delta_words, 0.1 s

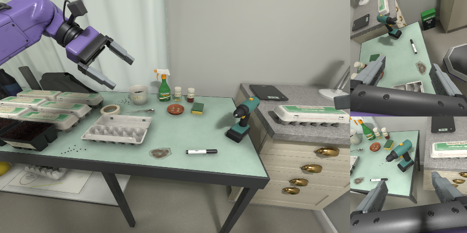R 403 147 264, -14 63 76, 99 2 16, 94. L -160 131 411, 76 65 0, -36 43 -83, 94. Camera 491, 0 58 81, 100 0 0

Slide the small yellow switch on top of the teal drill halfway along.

R left 2 down 2 away 8 tipnear 1 cw 1 tipleft 1 close 6 L right 0
